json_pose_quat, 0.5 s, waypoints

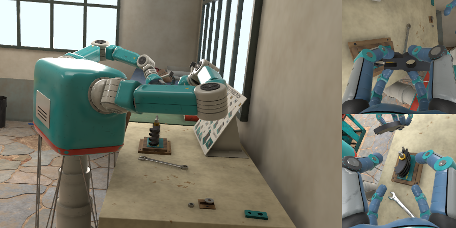R 377 -123 267, 1 83 -56, 36 -53 -77, 68, tips 0 -40 123, 41 0 123, 0 41 123, -40 0 123. L 407 50 213, -1 -78 -63, 24 -61 75, 36, tips 0 27 123, 19 0 122, 0 -22 122, -30 0 123. Base. Camera -467 -1390 549, 53 82 -23, 85 -53 8
{"right": {"position": [0.377, -0.123, 0.267], "rotation": [0.459, -0.870, -0.158, -0.087], "gripper": 0.068, "thumb": [0.000, -0.040, 0.123], "index": [0.041, 0.000, 0.123], "middle": [0.000, 0.041, 0.123], "ring": [-0.040, 0.000, 0.123]}, "left": {"position": [0.407, 0.050, 0.213], "rotation": [0.428, 0.895, 0.109, -0.059], "gripper": 0.036, "thumb": [0.000, 0.027, 0.123], "index": [0.019, 0.000, 0.122], "middle": [0.000, -0.022, 0.122], "ring": [-0.030, 0.000, 0.123]}, "base": [0.000, 0.000, 0.000]}

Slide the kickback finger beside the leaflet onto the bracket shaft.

{"right": {"position": [0.364, -0.192, 0.239], "rotation": [0.190, -0.965, -0.174, -0.042], "gripper": 0.067, "thumb": [0.000, -0.041, 0.123], "index": [0.040, 0.000, 0.123]}, "left": {"position": [0.372, 0.039, 0.186], "rotation": [0.143, 0.981, 0.126, -0.019], "gripper": 0.022, "thumb": [0.000, 0.011, 0.116], "index": [-0.004, 0.000, 0.109], "middle": [0.000, 0.001, 0.110], "ring": [-0.005, 0.000, 0.112]}}
